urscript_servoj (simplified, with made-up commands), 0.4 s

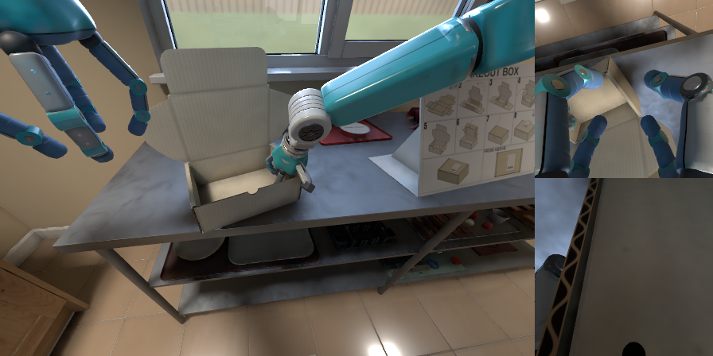R joints 72 28 -98 78 53 -48 26, 544 -100 21, 41 9 -91, 45 84 29, 33, tips 0 -25 123, 22 0 122, 0 22 122, -22 0 122. L joints 85 51 -74 127 88 -86 34, 350 139 248, 8 0 -100, -51 86 -4, 52, tips 0 33 123, 33 0 123, 0 -33 123, -33 0 123. Torso joints 502. Base. Head -7 39. Camera 161 -11 326, 77 -10 -63, -13 -99 0
right: servoj([1.2606, 0.4937, -1.7062, 1.3673, 0.9184, -0.8419, 0.4565])
right: rq_move(187)
right: set_thumb([0.000, -0.025, 0.123])
right: set_index([0.022, 0.000, 0.122])
right: set_middle([0.000, 0.022, 0.122])
right: set_ring([-0.022, 0.000, 0.122])
left: servoj([1.4779, 0.8928, -1.2982, 2.2145, 1.5380, -1.5019, 0.5938])
left: rq_move(149)
left: set_thumb([0.000, 0.033, 0.123])
left: set_index([0.033, 0.000, 0.123])
left: set_middle([0.000, -0.033, 0.123])
left: set_ring([-0.033, 0.000, 0.123])
set_torso([0.502])
set_base([0.000, 0.000, 0.0000])
set_head([-0.1276, 0.6799])

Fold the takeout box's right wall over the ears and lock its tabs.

right: servoj([1.2599, 0.4974, -1.7051, 1.3722, 0.9135, -0.8421, 0.4606])
right: rq_move(159)
right: set_thumb([0.000, -0.031, 0.124])
right: set_index([0.033, 0.000, 0.124])
right: set_middle([0.000, 0.030, 0.123])
right: set_ring([-0.030, 0.000, 0.123])
left: servoj([1.4776, 0.8920, -1.2988, 2.2133, 1.5374, -1.5015, 0.5936])
left: rq_move(148)
left: set_index([0.034, 0.000, 0.124])
left: set_middle([0.000, -0.034, 0.123])
left: set_ring([-0.034, 0.000, 0.123])
set_base([0.000, 0.000, -0.0004])
